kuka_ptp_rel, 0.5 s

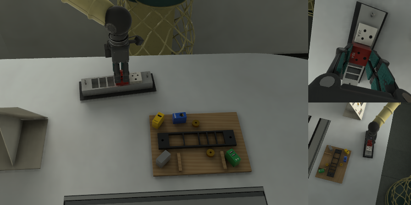R joints 137 59 37 121 103 70 -34, 617 -341 76, 1 -1 -100, 99 -12 1, 44. Torso joints 780. Base. Camera 1429 -487 969, -58 20 -79, 29 96 2

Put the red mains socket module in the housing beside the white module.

PTP_REL {A1 -0.98, A2 -0.15, A3 -0.39, A4 0.06, A5 -0.91, A6 -1.06, A7 0.35}
GRIP(34.2)
